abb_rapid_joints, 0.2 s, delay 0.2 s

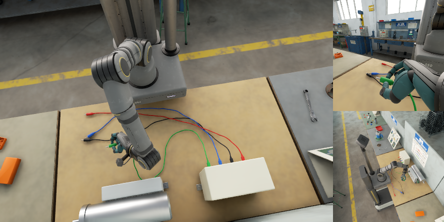R joints 24 45 25 103 128 -95 38, 362 -170 105, -1 -71 -71, -99 -7 8, 3, tips 15 26 90, 17 46 92, 5 38 52. Torso joints 578. Base. Camera 617 35 918, -41 5 -91, 19 98 -3
MoveAbsJ [24.2,45.1,25.5,102.5,127.7,-94.6,38.2], vmax, fine, tool0;
g_MoveTo 3.1;
Set_thumb [14.8,26.2,90.2];
Set_index [16.5,45.9,92.4];
Set_middle [5.3,37.9,52.0];
Set_torso [578.5];
Set_base [0.0,0.0,0.0];

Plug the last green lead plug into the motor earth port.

MoveAbsJ [21.9,39.3,28.6,112.7,118.2,-87.3,32.4], vmax, fine, tool0;
g_MoveTo 0.0;
Set_thumb [16.5,36.4,85.9];
Set_index [17.8,34.0,84.6];
Set_middle [5.3,38.0,52.7];
Set_base [-0.2,-0.2,0.0];
